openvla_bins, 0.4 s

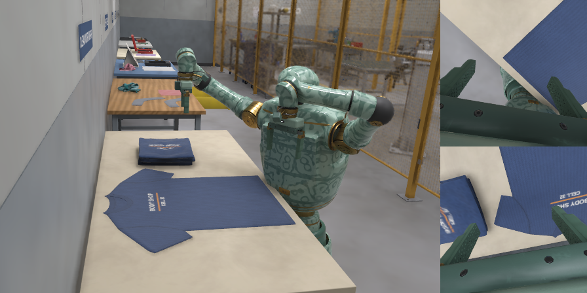R -153 -171 1850, -5 95 30, 18 31 -93, 110. L 216 14 1453, -5 95 30, -71 -25 66, 110. Base. Camera 741, 5 -95 -30

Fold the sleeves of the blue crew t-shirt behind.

128 128 128 128 128 128 255 128 128 128 128 128 128 255 139 149 173
